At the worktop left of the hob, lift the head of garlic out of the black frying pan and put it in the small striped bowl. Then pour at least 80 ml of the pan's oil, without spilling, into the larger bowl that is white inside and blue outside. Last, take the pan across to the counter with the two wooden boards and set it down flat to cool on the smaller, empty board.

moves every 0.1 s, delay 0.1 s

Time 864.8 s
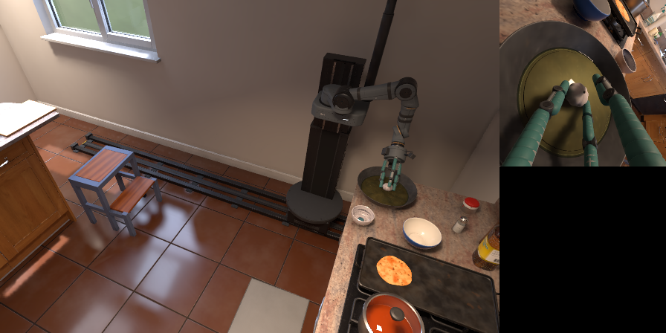C541 R675772528469557424479418447053e688671589

hold
hold
hold
hold
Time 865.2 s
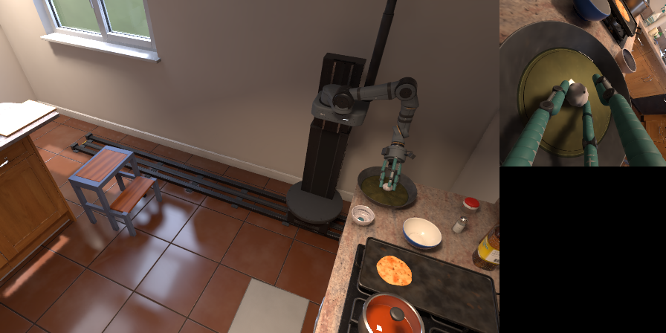C541 R675772528469557424479418447053e688671589

hold
hold
hold
hold
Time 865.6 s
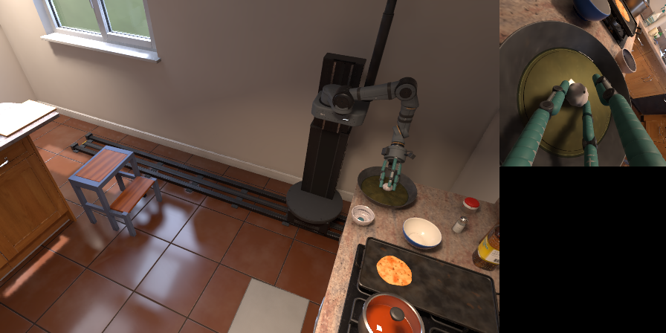C541 R675772528469557424479418447053e688671589

R500498501
R500492501
R500483500
R498472499
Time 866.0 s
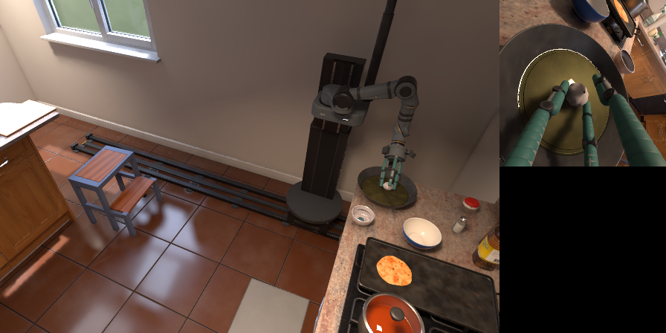C541 R675769528469557424479418447053e687669590

R496464496501499500500
R488463487502496500500
R480468477504492500500
R472480468506489500500
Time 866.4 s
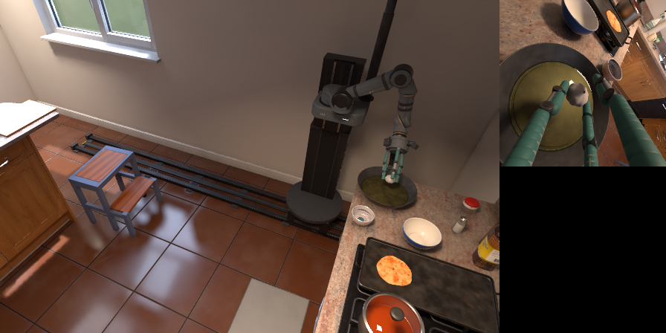C541 R672754524473560424481420443053e678655590

R467490463507487500500
R466496462507486499500
R466499462508485499500
R466501461508485499500
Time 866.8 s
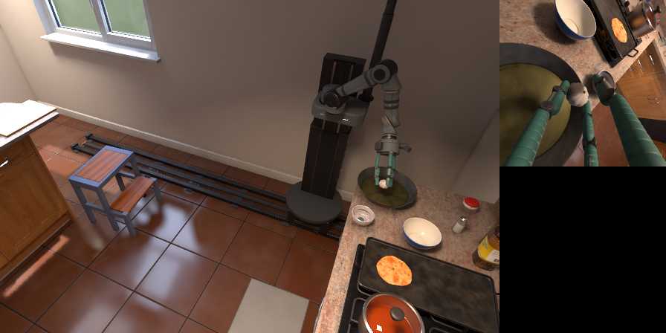C541 R657750508488568428493427432053e652646582

R466503462508485499500
R466504462508485499500
R466505462507485499500
R469506465506487498500
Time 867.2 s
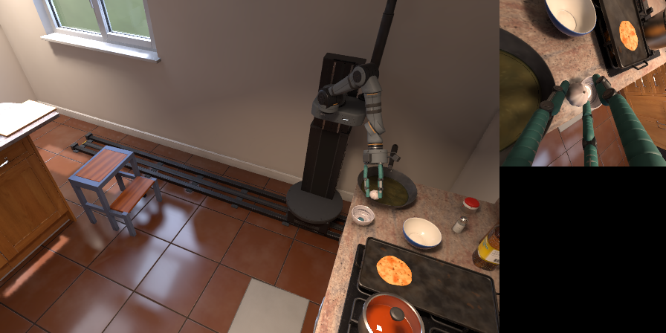C541 R642751492504577436509436424053e629646573

R473506470506489499500
R479504477504492499500
R488502485502495499500
R495501493501497500500
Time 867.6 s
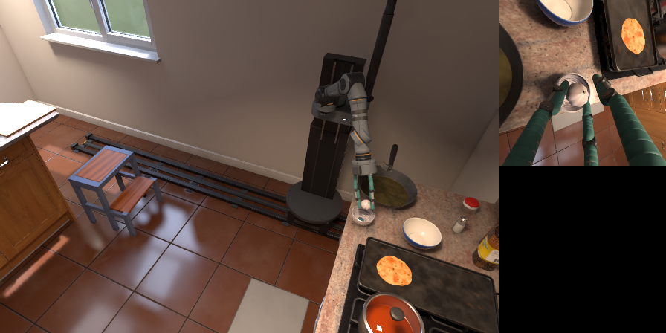C541 R631754480514582444520442421053e615652565

hold
R502500500
hold
hold
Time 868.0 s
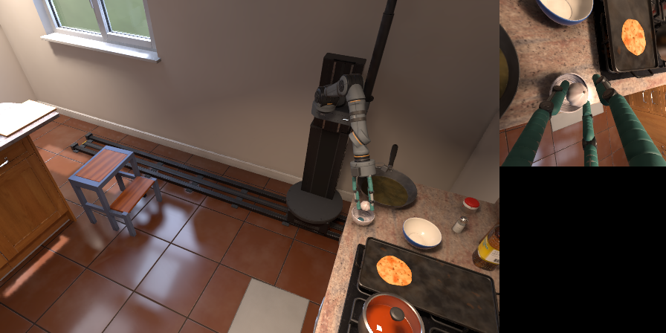C541 R630754479515582445521443421053e613654564

hold
hold
hold
hold
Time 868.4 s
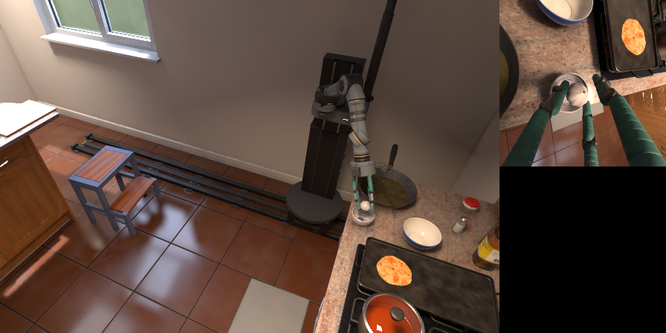C541 R630754479515582445521443421053e613654564

hold
hold
hold
hold
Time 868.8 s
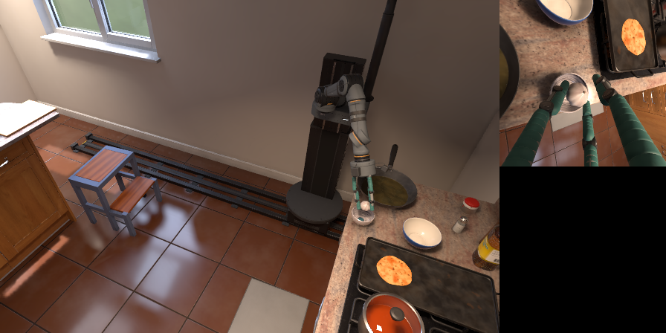C541 R630754479515582445521443421053e613654564

hold
hold
hold
hold
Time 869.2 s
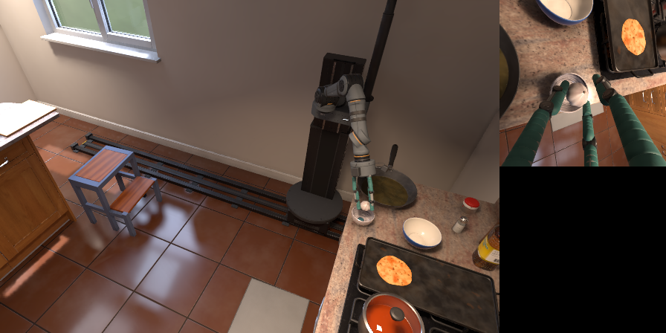C541 R630754479515582445521443421053e613654564

hold
hold
R500507499
R500515497
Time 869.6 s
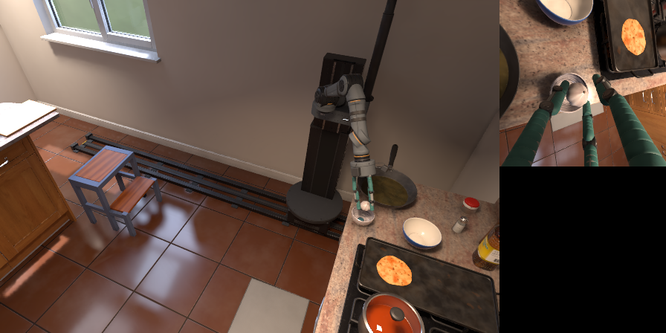C541 R630754479515582445521443421053e613654564

R501520496
R501521496
R501520497
R500517498
